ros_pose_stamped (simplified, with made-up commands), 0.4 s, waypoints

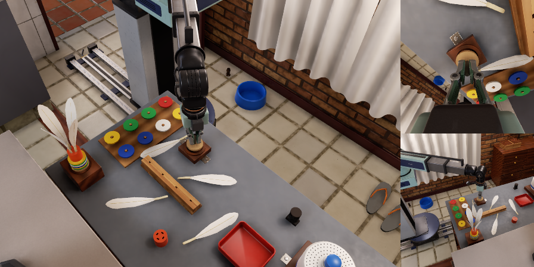R 603 -433 65, 0 1 -100, -50 -87 -1, 8. Base. Camera 1089 -887 915, -45 44 -78, 70 72 1
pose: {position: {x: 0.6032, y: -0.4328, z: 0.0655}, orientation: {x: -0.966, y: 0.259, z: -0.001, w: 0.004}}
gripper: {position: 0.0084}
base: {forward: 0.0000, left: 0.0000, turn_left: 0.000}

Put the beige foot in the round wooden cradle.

pose: {position: {x: 0.6038, y: -0.4334, z: 0.0565}, orientation: {x: -0.966, y: 0.259, z: -0.001, w: 0.004}}
gripper: {position: 0.0003}
